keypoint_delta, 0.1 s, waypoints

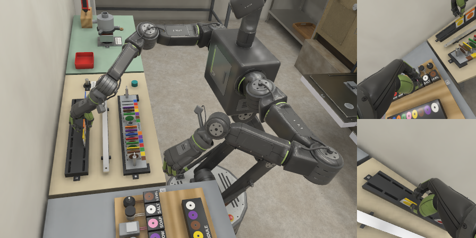R -303 842 834, 0 100 0, -99 0 -16, 17, tips 15 31 124, 24 63 125, 6 63 125, -10 40 66, -21 39 60. L 55 741 570, -1 100 0, 96 1 28, 0, tips 15 -42 124, 24 -50 125, 6 -50 125, -10 -42 60, -22 -40 55. Base. Camera 947, 6 67 74, 100 -9 0

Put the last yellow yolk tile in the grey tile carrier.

R497506500493501498502500498t500500500r500500500l499500500 L500500501499500499499500499t500498499i499501500m500501499r500500499l501501499 B500500499
